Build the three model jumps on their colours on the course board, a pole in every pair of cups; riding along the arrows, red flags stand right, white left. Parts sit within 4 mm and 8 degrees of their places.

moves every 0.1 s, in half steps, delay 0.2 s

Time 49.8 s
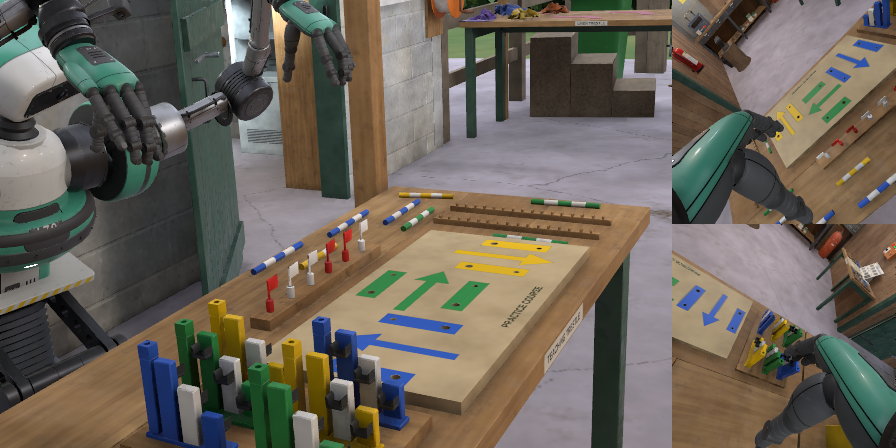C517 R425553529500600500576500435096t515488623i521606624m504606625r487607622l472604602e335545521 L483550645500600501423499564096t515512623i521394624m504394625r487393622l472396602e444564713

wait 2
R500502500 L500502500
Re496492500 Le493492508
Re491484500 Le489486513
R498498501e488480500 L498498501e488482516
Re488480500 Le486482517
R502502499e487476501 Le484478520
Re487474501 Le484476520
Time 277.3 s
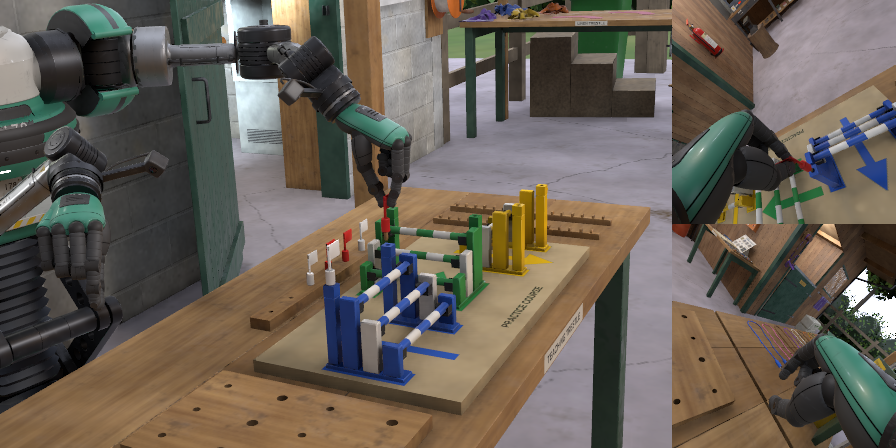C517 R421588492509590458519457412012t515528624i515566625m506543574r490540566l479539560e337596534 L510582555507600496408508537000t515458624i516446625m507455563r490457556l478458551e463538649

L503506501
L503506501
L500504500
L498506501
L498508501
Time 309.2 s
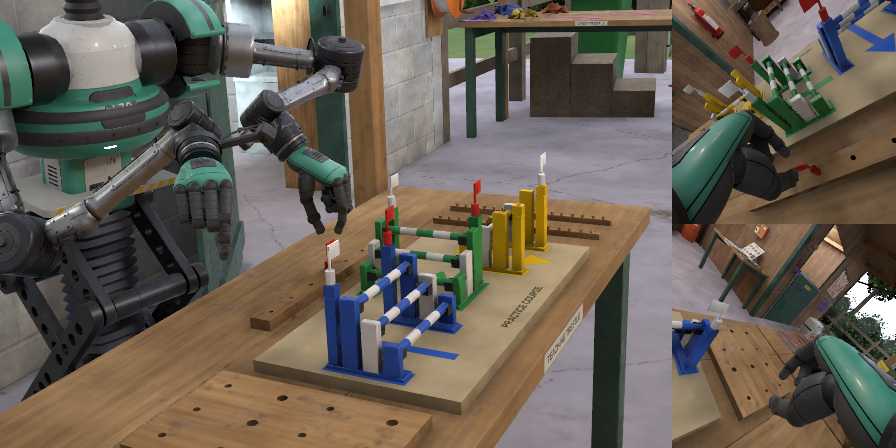C517 R454588531509590458519457412012t515528624i515566625m506543574r490540566l479539560e370596573 L488608607506600497408507538007t515469625i515437625m506457574r490460566l479461559e494551697

hold
L500500500
L499510498498496501500
L499520498498492501500
L497524499
L500524500t500497500i500503500
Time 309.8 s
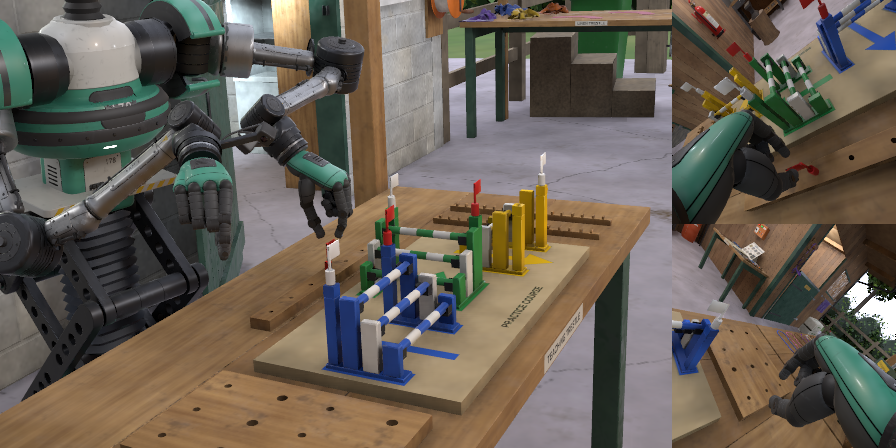C517 R454588531509590458519457412012t515528624i515566625m506543574r490540566l479539560e370596573 L488610607506600497406507535007t515469625i515437625m506457574r490460566l479461559e494552696

L500522500t500496499i500504499
L500516500t500492498i501508498m500500497r500500498l500499498
Lt500498500i500502500m500499500r500500501l500500501
Lt500496499i500503499m500500499r500500499l500500499
Lt500502501i500498501m500500502r500500501l500500501
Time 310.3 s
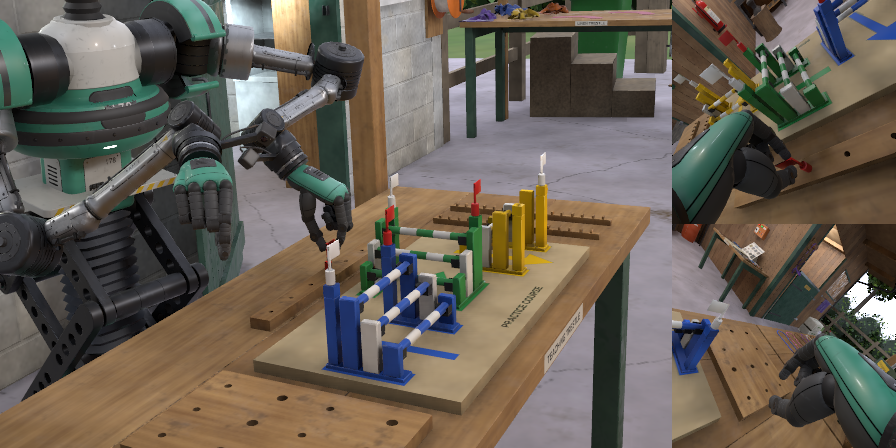C517 R454588531509590458519457412012t515528624i515566625m506543574r490540566l479539560e370596573 L488615607506600497406507534000t515463624i516442625m506456573r490460566l478461559e494554696

Lt500498501i500502501
L500500500i500501501
Lt500496500i500504500
Lt500495500i501505500
Lt500495500i501505500
L498496501t500498499i500502499
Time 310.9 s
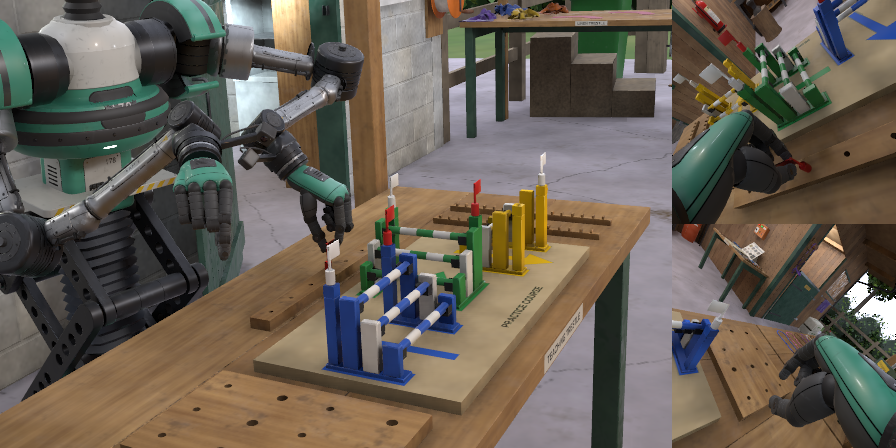C517 R454588531509590458519457412012t515528624i515566625m506543574r490540566l479539560e370596573 L488615607506600497406507535000t515461624i516445626m506457574r490460566l478461559e494554696

L498482501t501494497i501506497m500500498r500500498l501500499
L500460500t501492496i501508496m500500497r500500497l501500497
L504434500m500500497r500500497
L507414501m500500497r500500497l501500497e506462503
L513398499m500500497r500500497e507454505
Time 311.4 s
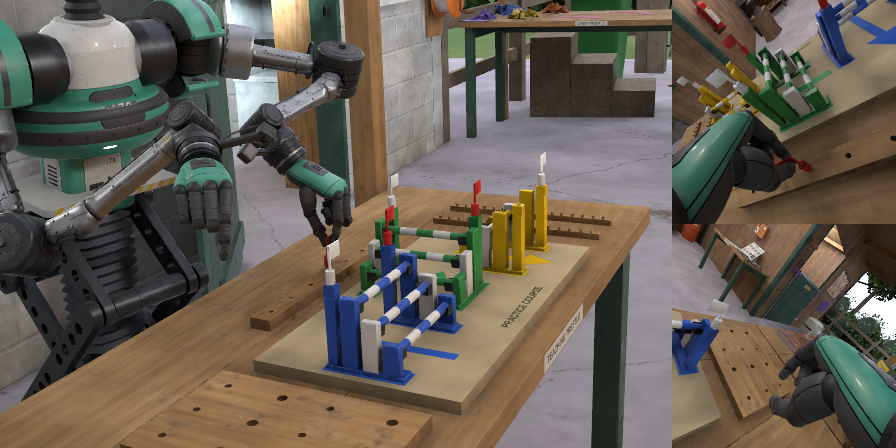C517 R454588531509590458519457412012t515528624i515566625m506543574r490540566l479539560e370596573 L488607607506600496406507534000t515459624i516447625m506457572r490460563l479461557e494552696

L523390496m500500497r500500497l500499498e506458506
L536392494m500500497r500500497l500500498e504460507
L549398494e503460505
L563406490502502499500m500500497r500499497l500499498
L576416488
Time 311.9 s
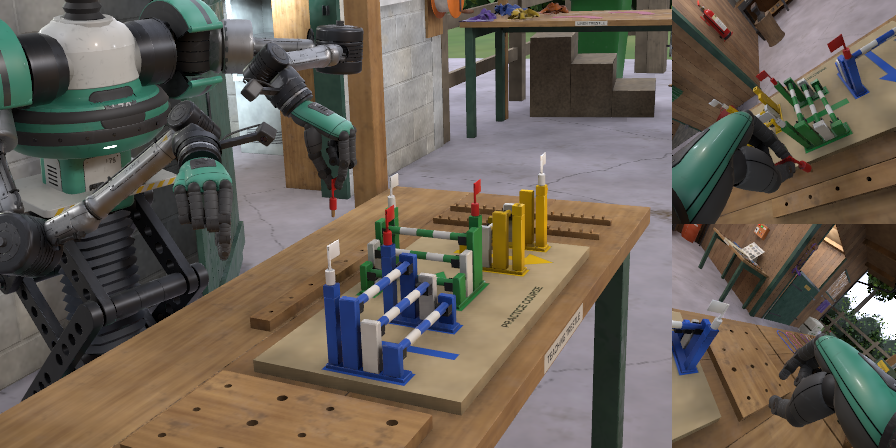C517 R454588531509590458519457412012t515528624i515566625m506543574r490540566l479539560e370596573 L496579606506600496406507534000t515459624i516447625m506456567r490460559l479461553e495540698

L588428486m500500497
L597442485
L603456484499502498500m500499498r499499499l500499499
L609468483e501488481
L613480481e501488477
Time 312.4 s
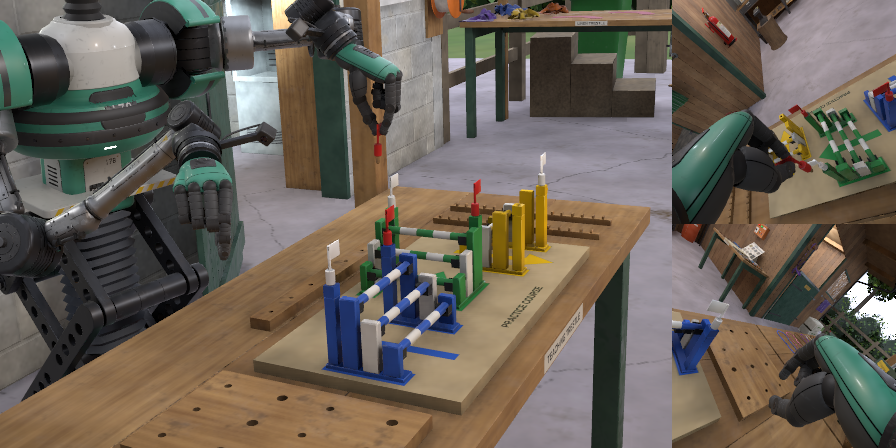C517 R454588531509590458519457412012t515528624i515566625m506543574r490540566l479539560e370597573 L516563603506600497407506535000t515459624i516447625m506456564r490459557l479459552e496535696

L614488483499502498500r500498499
L614502483
L613514481
L607534482
L594554485
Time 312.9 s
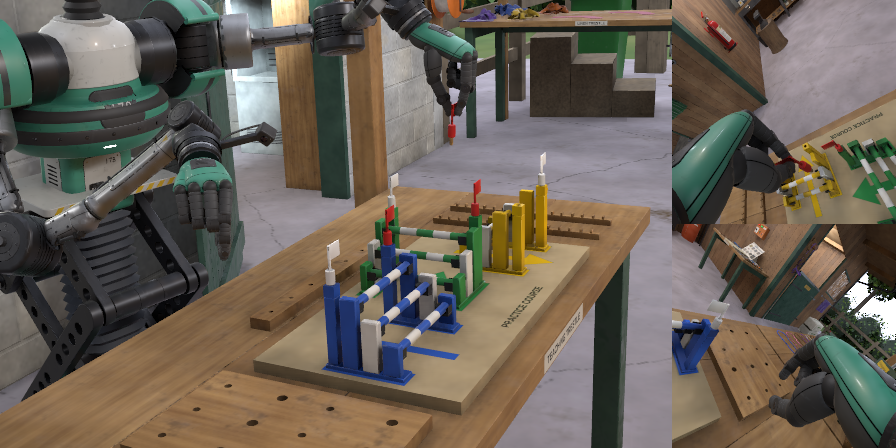C517 R454588531509590458519457412012t515528624i515566625m506543574r490540566l479539560e370596573 L546559598505600498407505537000t515459623i516447625m506455563r490457556l478458551e496534686

L569574489
L543584495
L520572498e499522498
L506552499499502498500
L500526500
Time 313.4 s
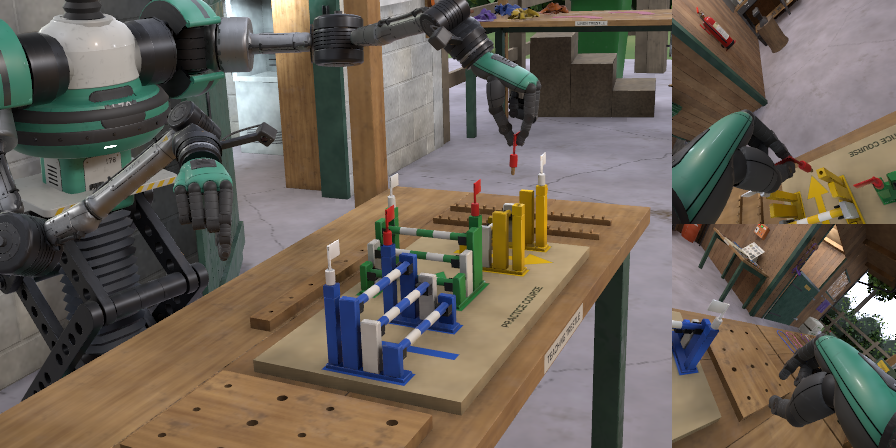C517 R454588531509590458519457412012t515528624i515566625m506543574r490540566l479539560e370596573 L565575595505600498407506537000t515459623i516447625m506455563r490457556l478458551e495539678

hold
L500500500
hold
hold
L495506498499498494500
L490512499499498489500
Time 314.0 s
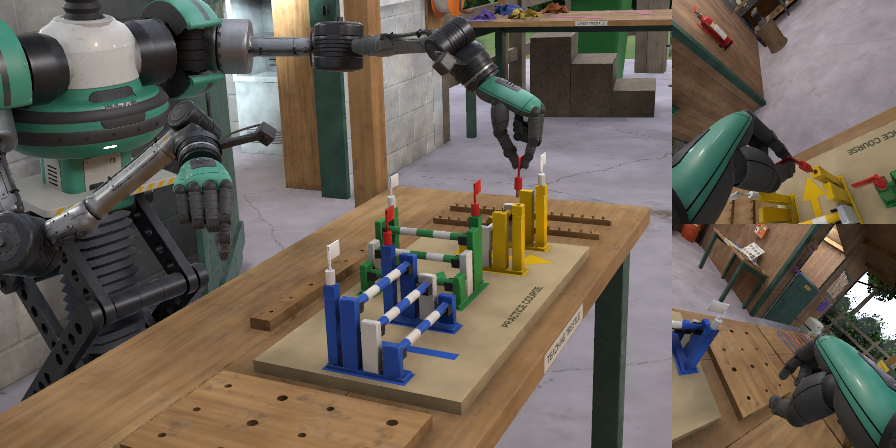C517 R454588531509590458519457412012t515528624i515566625m506543574r490540566l479539560e370596573 L565580595506600497408506538000t515459623i516447625m506455563r490457556l478458551e495540679

L493512499498500492500
L497506499
L501506502
L501506502
L503504501
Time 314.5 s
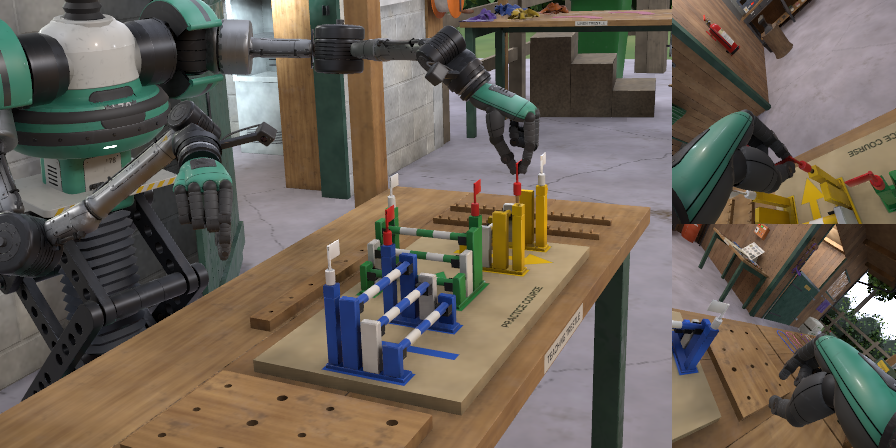C517 R454588531509590458519457412012t515528624i515566625m506543574r490540566l479539560e370596573 L564583595511599496408512538000t515459623i516447625m506455563r490457556l478458551e495542681

L502502499
L499506498
L498510501
L498512501
L498512501
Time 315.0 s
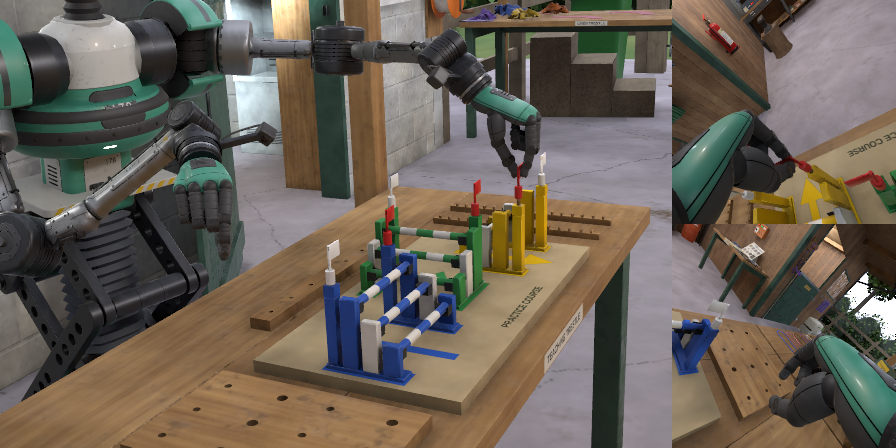C517 R454588531509590458519457412012t515528624i515566625m506543574r490540566l479539560e370596573 L565585595511599496408512538000t515459623i516447625m506455563r490457556l478458551e495543681

hold
L500502500
hold
hold
Lt501494498i501506498
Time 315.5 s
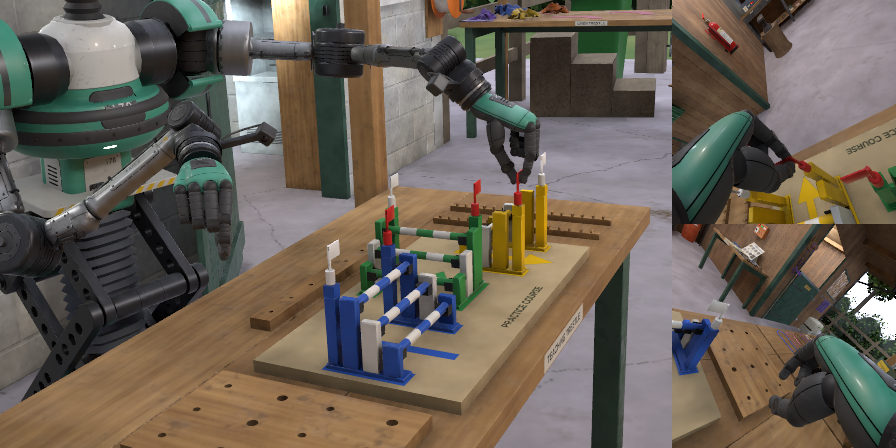C517 R454588531509590458519457412012t515528624i515566625m506543574r490540566l479539560e370596573 L565586595511599496408512538000t515459623i516447625m506455563r490457556l478458551e495543681

L500502500t500498500i500502500
L500500500t500501500i500499500
L498498501t500501500i500499500
Lt500502499i500498499
L500494500t500502500i499498500
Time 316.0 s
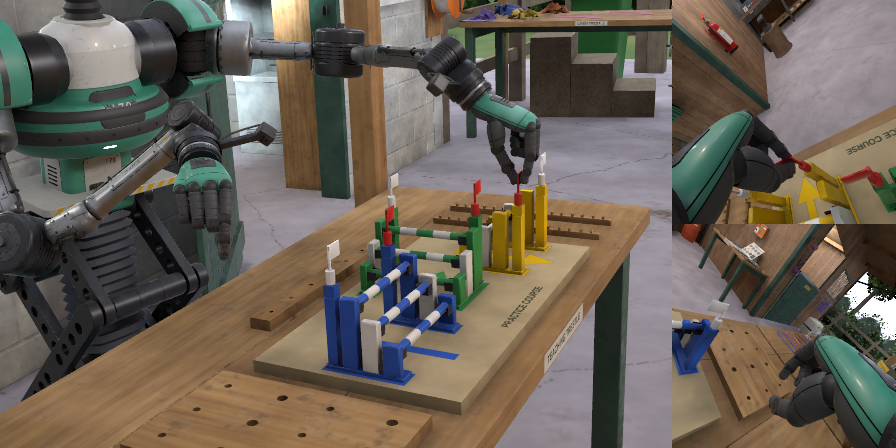C517 R454588531509590458519457412012t515528624i515566625m506543574r490540566l479539560e370596573 L565586595511599496408512538000t515460624i516445625m506455563r490457556l478458551e495543681

L500480500t500505500i499495500m500500502r500501501l500501501
L500462500t500506501i499495501m500501505r500501502
L496442502i499496500m500501503r500502506l501502505
L493428504500502500500t500503500i500497500m500502505r500501504l501501504
L477414513t500508500i499492500m500502504r500501507l501502503e503464519
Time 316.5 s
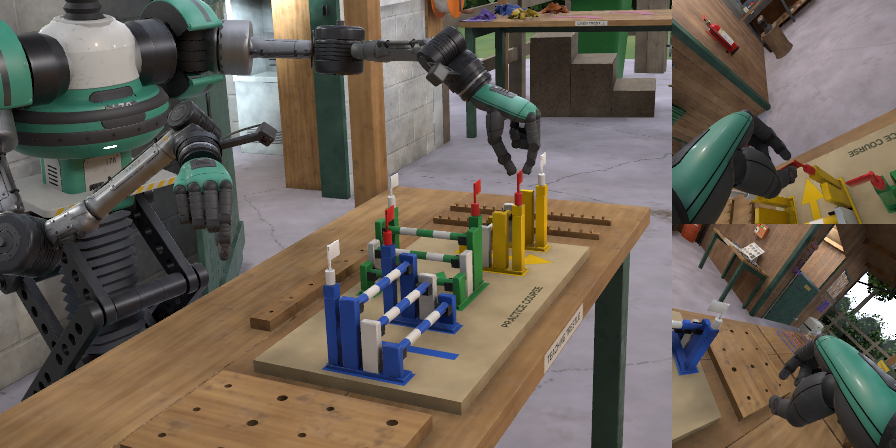C517 R454588531509590458519457412012t515528624i515566625m506543574r490540566l479539560e370596573 L564579595511599496408512538003t515466624i516440625m506456567r490458559l478460553e495541681

L460408522501504502500t500513500i499487500m500501504r500501505l500500504
L439416534501508502500t500512500i499488500r500501503l500500504
L423432542502510504500i500493500m500500502r500500502
L413452550502510504500m500499502r500500501
L406468554503510505500
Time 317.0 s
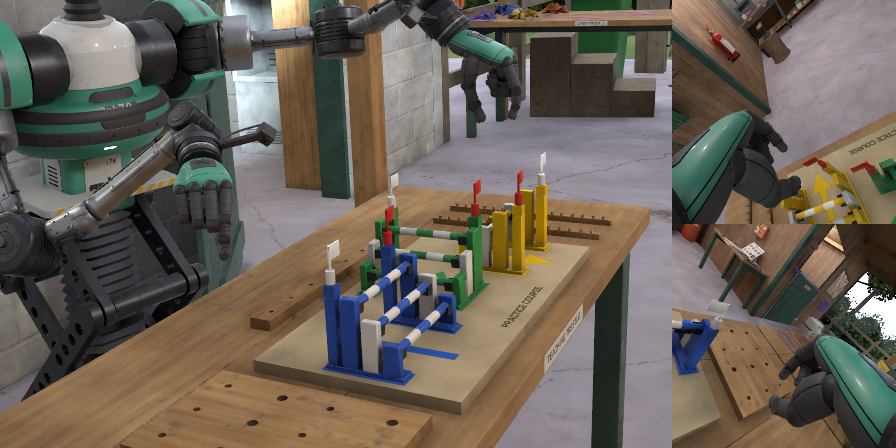C517 R454588531509590458519457411012t515528624i515566625m506543574r490540566l479539560e370597573 L552558602510599495410511542023t515480624i515426625m506458572r490460565l478461559e496534692

L402482554503512505500m500499501e488494573
L402492554503512505500m500499501e485494568
L400498555503512505500e481496565
L402502554503512505500
L409506550503510505500
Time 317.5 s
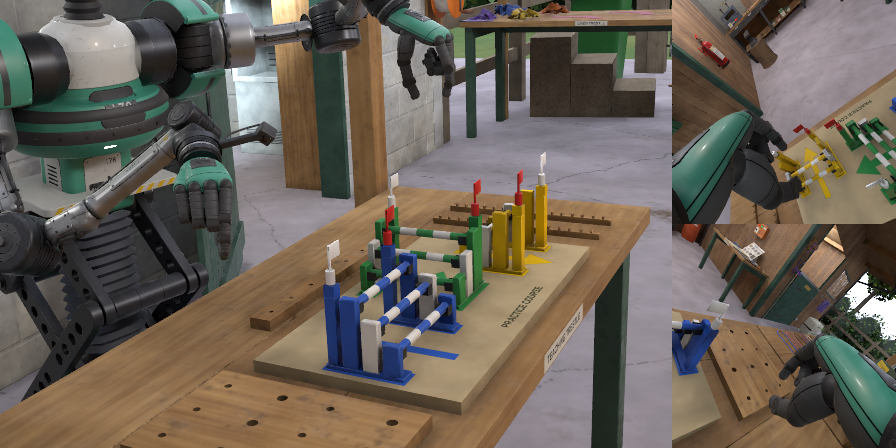C517 R454588531509590458519457412012t515528624i515566625m506543574r490540566l479539560e370596573 L524553617507600496415508552025t515481624i515425625m506456574r490460566l478461560e492533711

L419516544503508505500
L443524529
L467526516502502504500
L488520507
hold
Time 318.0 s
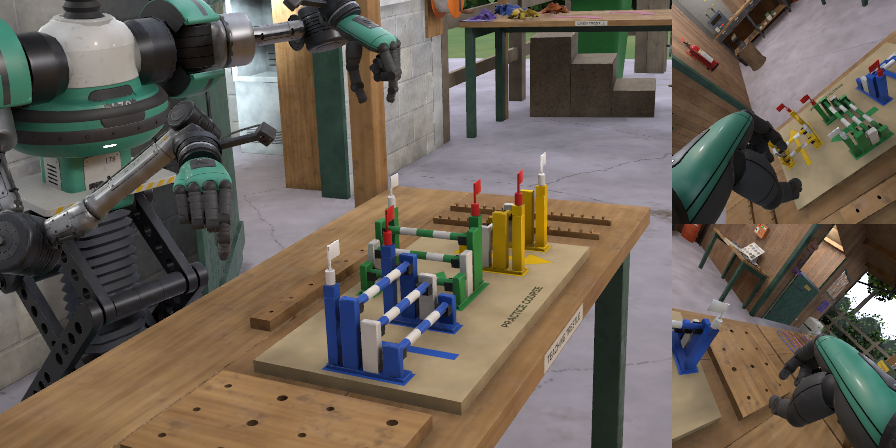C517 R454588531509590458519457412012t515528624i515566625m506543574r490540566l479539560e370596573 L509557625505600497417505556025t515481624i515425625m506456574r490460566l478461560e488534723

hold
hold
hold
hold
hold
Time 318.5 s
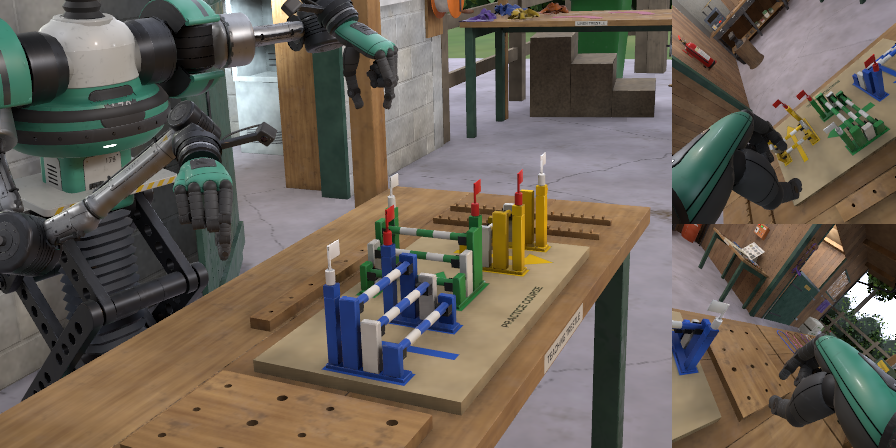C517 R454588531509590458519457412012t515528624i515566625m506543574r490540566l479539560e370596573 L509558626504600498417505556025t515481624i515425625m506456574r490460566l478461560e487534723

hold
hold
hold
hold
hold
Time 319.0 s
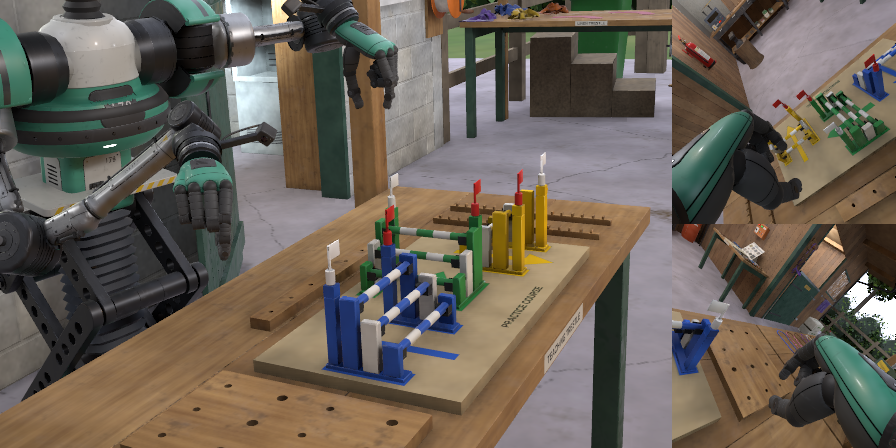C517 R454588531509590458519457412012t515528624i515566625m506543574r490540566l479539560e370596573 L509558626504600498417504556025t515481624i515425625m506456574r490460566l478461560e487534723

done
